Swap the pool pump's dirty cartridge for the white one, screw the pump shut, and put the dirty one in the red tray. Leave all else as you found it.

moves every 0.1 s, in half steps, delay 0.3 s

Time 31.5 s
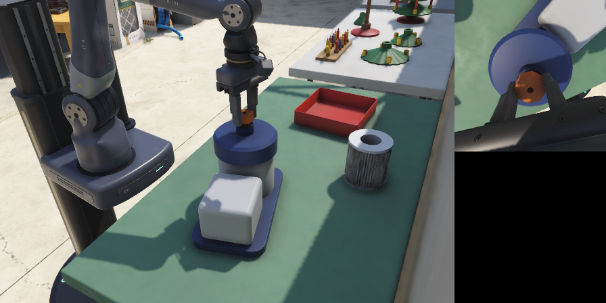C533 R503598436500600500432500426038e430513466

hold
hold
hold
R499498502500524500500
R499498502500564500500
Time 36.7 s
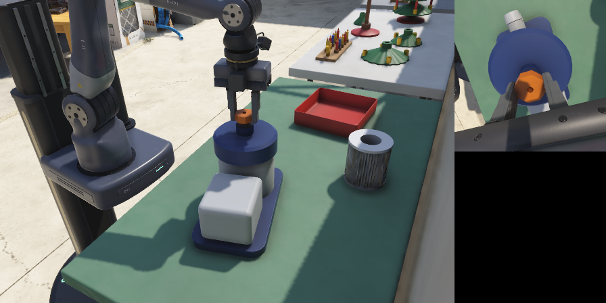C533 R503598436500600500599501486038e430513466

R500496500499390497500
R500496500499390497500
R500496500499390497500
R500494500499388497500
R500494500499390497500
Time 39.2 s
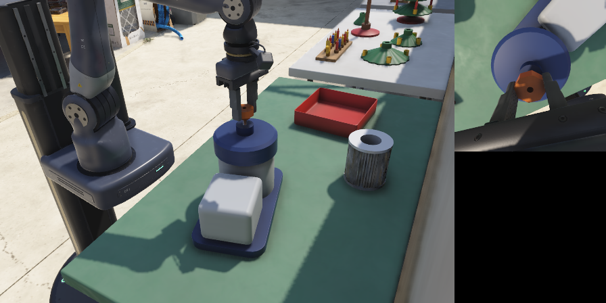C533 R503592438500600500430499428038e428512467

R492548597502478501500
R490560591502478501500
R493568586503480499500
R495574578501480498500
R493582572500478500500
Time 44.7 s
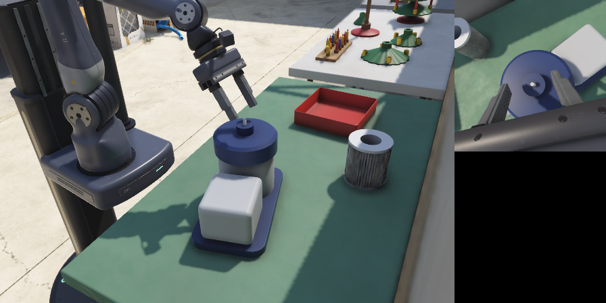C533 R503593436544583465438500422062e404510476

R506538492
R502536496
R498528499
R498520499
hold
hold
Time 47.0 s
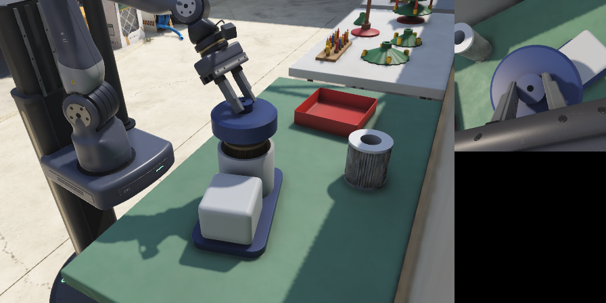C533 R505585435544583465438500422037e403510476

R567512576501492498500
R567526576500492500500
R563538574500494500500
R559546570501494498500
R556558566501492498500
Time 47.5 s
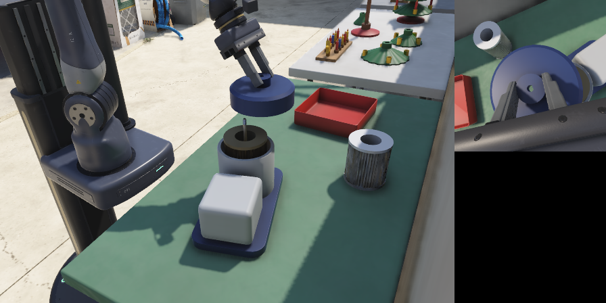C533 R520583451545583467442499418037e413510475

R553566560500492500500
R545574554502492501500
R538580546503492499500
R532588539501494498500
R527594531500494500500
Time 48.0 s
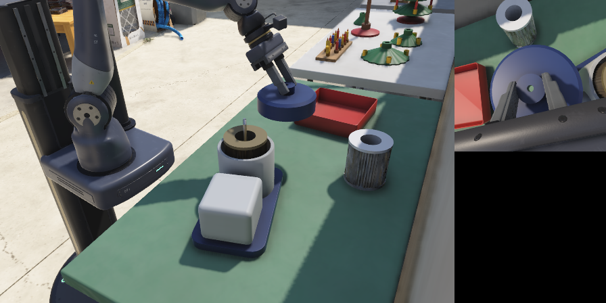C533 R535600469547583470448499415037e433513478

R518596522500492500500
R511594514500494500500
R505576507500496500500
R501558503500496500500
R497540501
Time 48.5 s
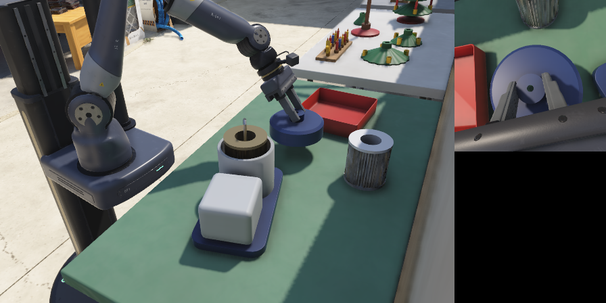C533 R542625477549583473453500412037e451521483

R497524501
R498510499
hold
hold
R496506498500498500515
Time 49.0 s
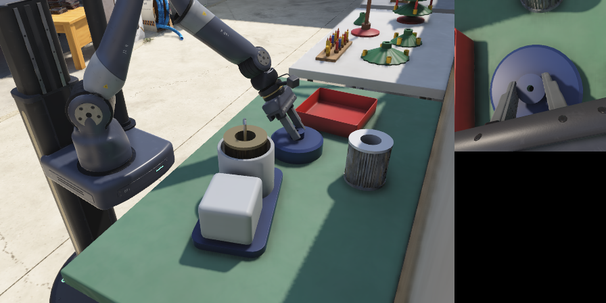C533 R543635477550583474454500411037e457525484

hold
hold
hold
hold
hold
hold
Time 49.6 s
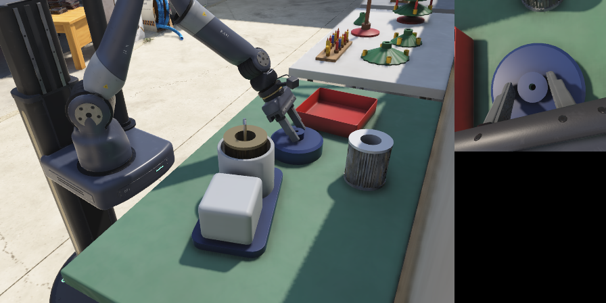C533 R543635477550583474455500411051e457525484

hold
R497476496502502501500
R496448496502504501540
R490418488501504498540
R482402482498506499540
R471400470500508500540
R462408461500508500538
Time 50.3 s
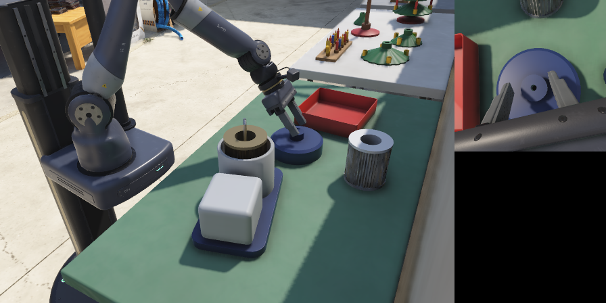C533 R542626476550583474453500412063e451521482

R454416450500506500500
R447422444500506500500
R442434437498508499500
R436444432498508499500
R433454428500508500500
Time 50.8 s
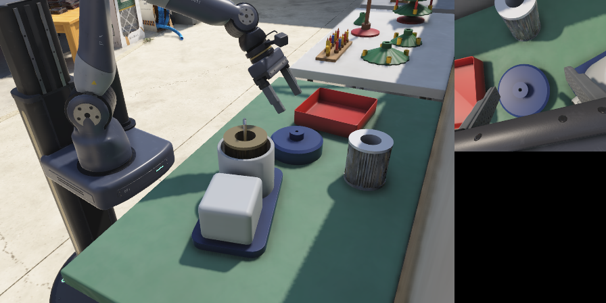C533 R533603467548583471448500414103e434514478

R430468425500508500500
R429488422498508499500
R430506425498508499500
R443530440499506502500
R458548454499506502500
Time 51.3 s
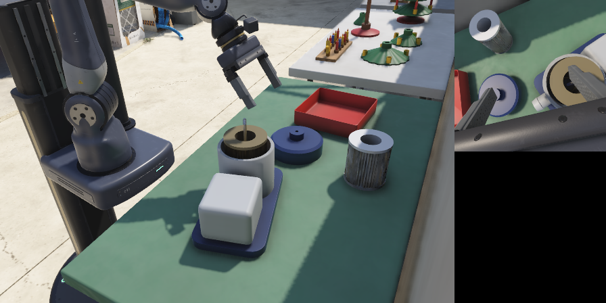C533 R513591445547582467442500419110e409510475

R478548473
R491534491500504500500
R498516499
R500504500
hold
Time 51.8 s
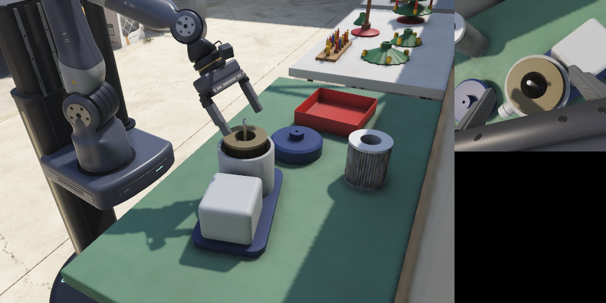C533 R503601436545582465438500422110e407510475

hold
R505514494
R509530491
R508538493
R502536496
R498530499
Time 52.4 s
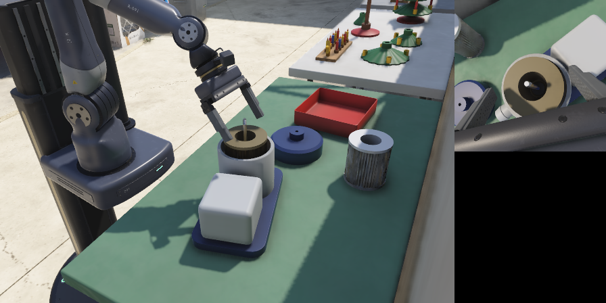C533 R504605435544582464438500422110e411510474

R497520501
hold
hold
hold
R500500500498500499460
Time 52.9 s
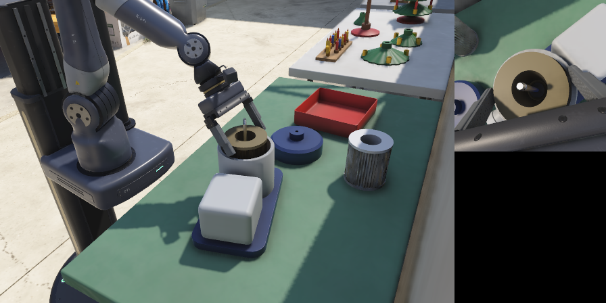C533 R504612434545582464438500422110e416510472

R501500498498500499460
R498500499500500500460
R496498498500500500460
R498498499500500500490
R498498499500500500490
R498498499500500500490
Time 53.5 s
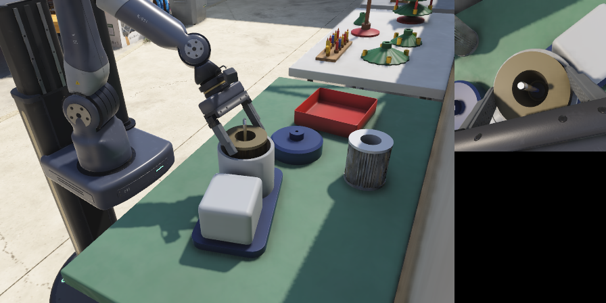C533 R505612435545582464438500422099e416510472

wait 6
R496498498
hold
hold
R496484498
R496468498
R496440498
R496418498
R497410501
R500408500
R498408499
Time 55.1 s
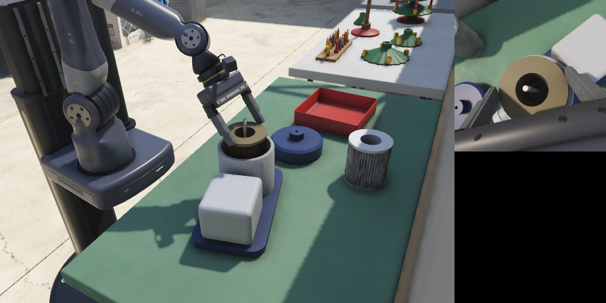C533 R504601434545582464438500422099e409509474

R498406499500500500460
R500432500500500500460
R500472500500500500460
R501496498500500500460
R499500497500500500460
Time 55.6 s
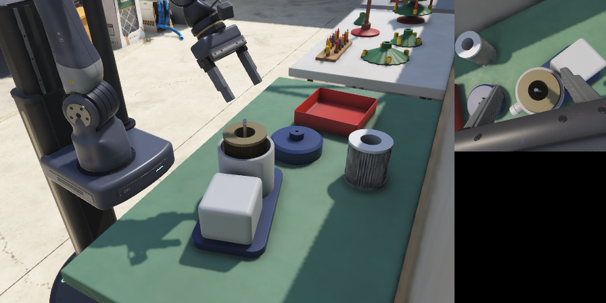C533 R504577434545582464438500422079e399510477

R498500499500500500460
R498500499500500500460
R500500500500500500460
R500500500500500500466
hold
